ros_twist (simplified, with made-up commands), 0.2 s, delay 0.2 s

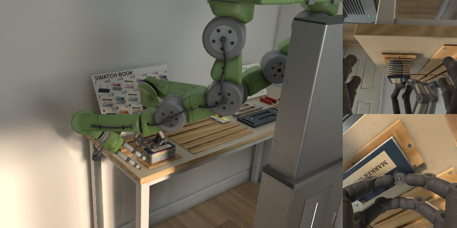R 448 204 50, 6 -4 -100, 51 86 0, 13, tips 18 -14 130, 18 15 130, -18 5 130, -18 -5 130. L 410 310 59, 2 -71 -70, 100 3 0, 126, tips 19 72 147, 18 -72 147, -18 -71 147, -18 71 147. Base. Camera -591 862 711, 74 -55 -39, -58 -82 4

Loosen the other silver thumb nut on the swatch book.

right_twist: {linear: {x: 0.002, y: 0.031, z: 0.000}, angular: {x: -0.01, y: 0.00, z: 1.56}}
right_gripper: {position: 0.000}
right_thumb: {thumb_x: 0.000, thumb_y: 0.000, thumb_z: 0.000}
right_index: {index_x: 0.000, index_y: 0.000, index_z: 0.000}
right_middle: {middle_x: 0.000, middle_y: 0.000, middle_z: 0.000}
right_ring: {ring_x: 0.000, ring_y: 0.000, ring_z: 0.000}
left_twist: {linear: {x: 0.000, y: 0.000, z: 0.000}, angular: {x: 0.00, y: 0.00, z: 0.00}}
left_gripper: {position: 0.126}
left_thumb: {thumb_x: 0.000, thumb_y: 0.000, thumb_z: 0.000}
left_index: {index_x: 0.000, index_y: 0.000, index_z: 0.000}
left_middle: {middle_x: 0.000, middle_y: 0.000, middle_z: 0.000}
left_ring: {ring_x: 0.000, ring_y: 0.000, ring_z: 0.000}
cmd_vel: {linear: {x: 0.000, y: 0.000}, angular: {z: 0.00}}
